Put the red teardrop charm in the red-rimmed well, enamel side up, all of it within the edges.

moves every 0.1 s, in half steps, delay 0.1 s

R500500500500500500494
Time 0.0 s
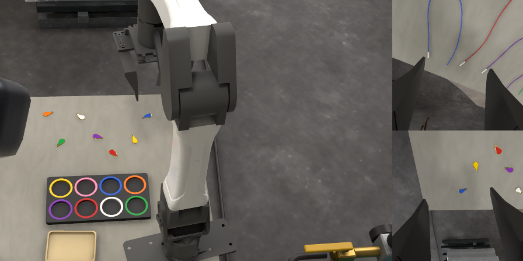C551 R503699432499600499405499470075 L351702409502600499405501469075

R494506497502496500500
R487514494504488503484
R475532489506478503500
R462548485506470503485
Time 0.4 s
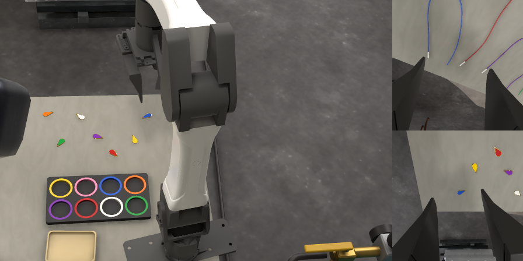C551 R502701432498600500406499465055 L351702409502600499405501469075

R452558485507464505500
R451560489507462505486
R453562487505464505500
R454568484504464503500
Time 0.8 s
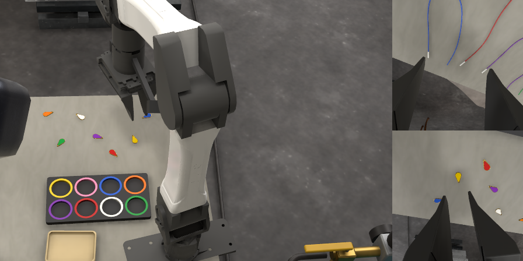C551 R493713429497600502417498445026 L351702409502600499405501469075

R456568482502464502500
R462564483500468502500
R472554486500474500500
R481538489500482500500
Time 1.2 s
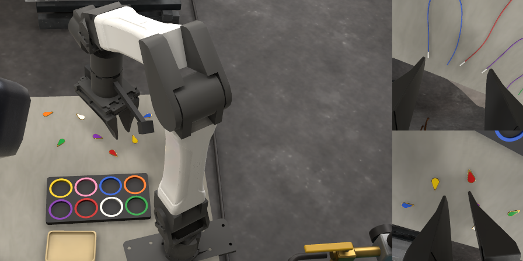C551 R485724426495600504430499429026 L351702409502600499405501469075

R487524492500488500500
hold
R496510497498496500500
hold
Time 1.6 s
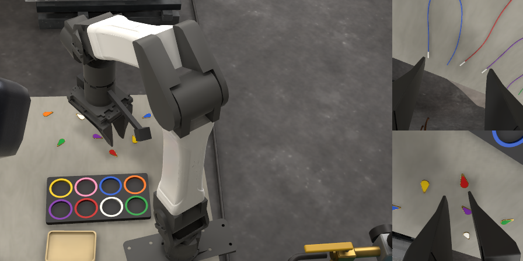C551 R483727425494600504434499425026 L351702409502600499405501469075

hold
R493516495
R485530490498500502500
R484538488
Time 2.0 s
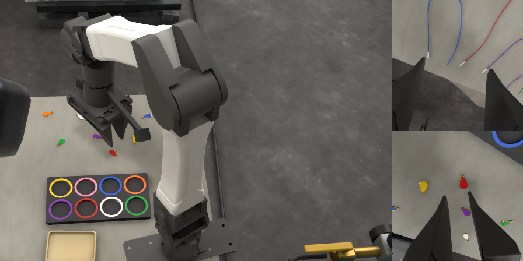C551 R483729425494600504434499424026 L351702409502600499405501469075

R489534490498502502500
R495528493
R501526494494500499500
R501524492490500497500
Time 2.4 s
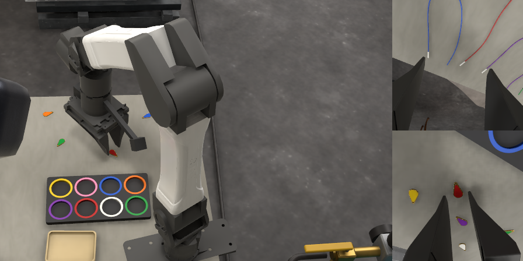C551 R481734424494600504434499425026 L351702409502600499405501469075

R501522490490500497500
R501516494494500497500
R499516492494500497483
hold
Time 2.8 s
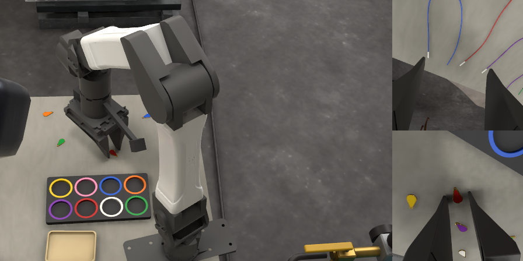C551 R482735423495600501434497425022 L351702409502600499405501469075

hold
R503516496
R503512496496500499497
R498498502504500503500
R493480507509500505500
R493464507509500507500
R494454501
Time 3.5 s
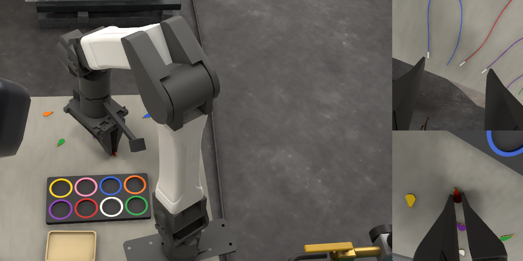C551 R481734424494600502434498425011 L351702409502600499405501469075

R493458495
R491468493
R491480493
R494486497502500500500
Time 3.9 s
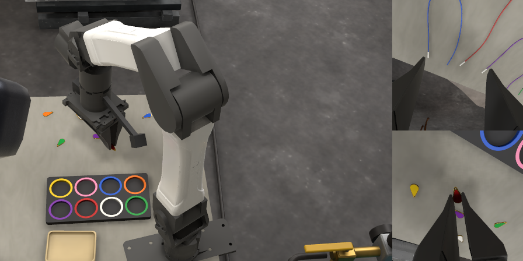C551 R481728423493600504434498425011 L351702409502600499405501469075

hold
R496490501
R496490497
R497488479500500500500
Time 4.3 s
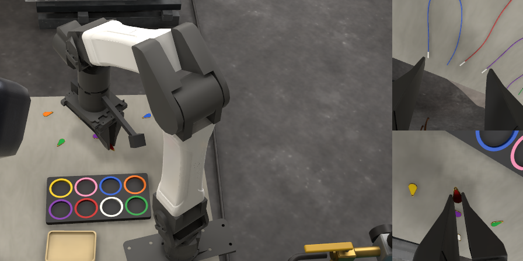C551 R480728422493600504434498425011 L351702409502600499405501469075

R494486459498500500500
R488482430496502501500
R483484405
R480490396496500499500
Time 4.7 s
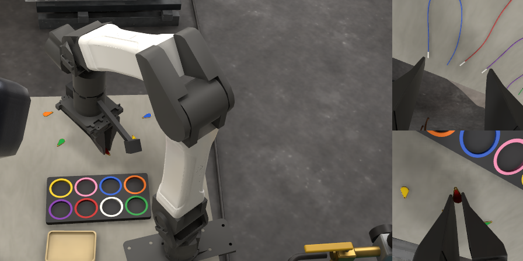C551 R478725415491600503434497425011 L351702409502600499405501469075

R482498399494500499500
R484508409496500501500
R486514425497500504500
R489518448
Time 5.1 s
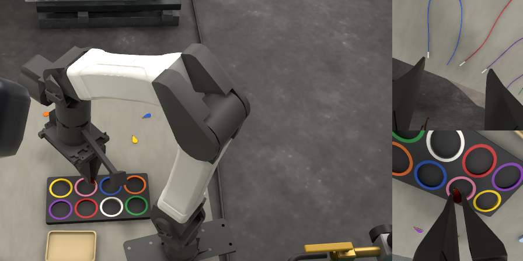C551 R473725397490600501434494425011 L351702409502600499405501469075

R490516470
R494510485
hold
hold
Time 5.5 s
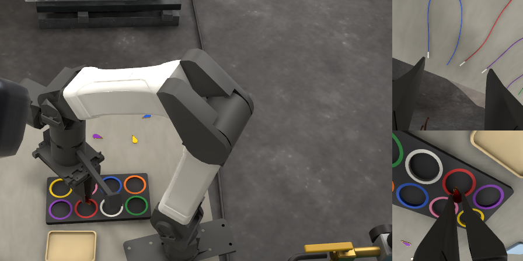C551 R471727390490599500434493425011 L351702409502600499405501469075

R496504497
R494516497500500500500
R495526495
R497528495
R499524496498502498500
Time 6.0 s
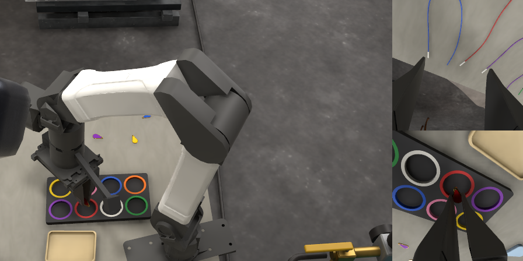C551 R470729389489599500434493425011 L351702409502600499405501469075

R500520498499502496500
R504520499499500492500
R506520497499500492500
R506518499499502492500
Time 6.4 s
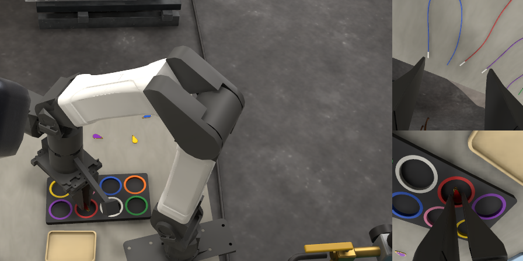C551 R471732389492600499434494425011 L351702409502600499405501469075

hold
hold
R502510500501500496506
hold
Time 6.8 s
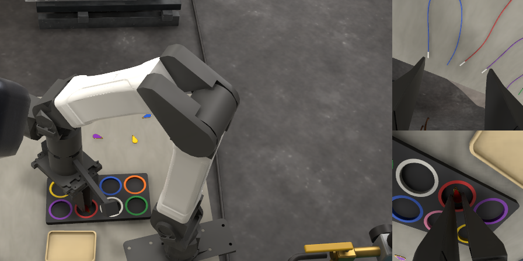C551 R471733389494600498434494425011 L351702409502600499405501469075

R504510501
hold
R502508502
R497494504503502505500
R493474507504502513500
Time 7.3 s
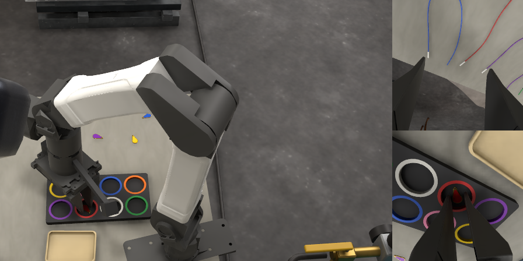C551 R471733389494600498434494425017 L351702409502600499405501469075

R493456507
R497442504503500506523
R499424504
R499412504501500504540
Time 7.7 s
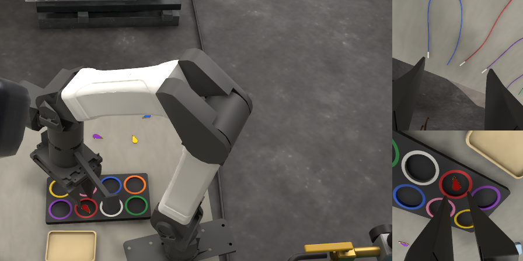C551 R471725389489599500434493425035 L351702409502600499405501469075

R500412500499500504535
R500426498
R503454496
R500476498
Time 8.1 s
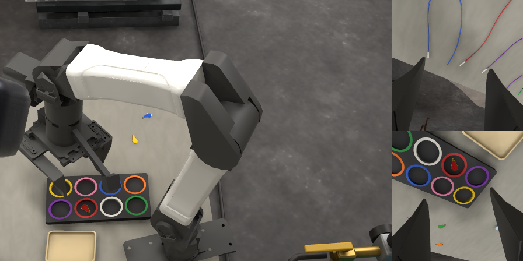C551 R470711389488599500434492425075 L351702409502600499405501469075

hold
hold
hold
hold
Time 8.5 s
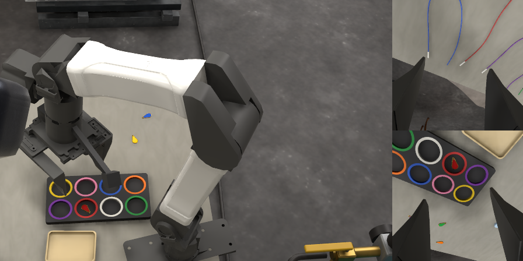C551 R470710389488599500434492425075 L351702409502600499405501469075

hold
hold
hold
hold
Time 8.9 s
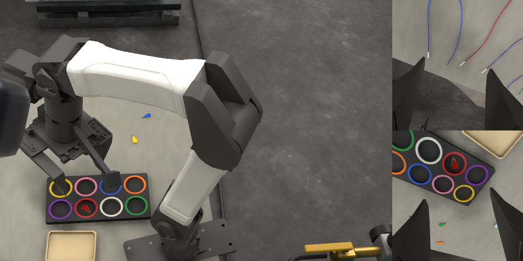C551 R470710389488599500434492425075 L351702409502600499405501469075

hold
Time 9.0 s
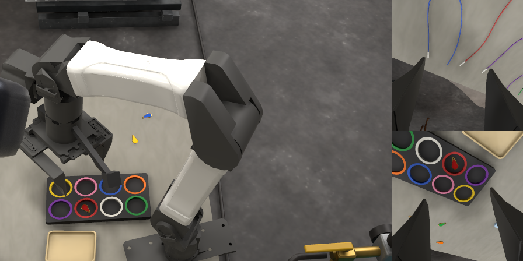C551 R470710389488599500434492425075 L351702409502600499405501469075

hold
hold
hold
hold
hold
hold
hold
hold
hold
R500492498
done
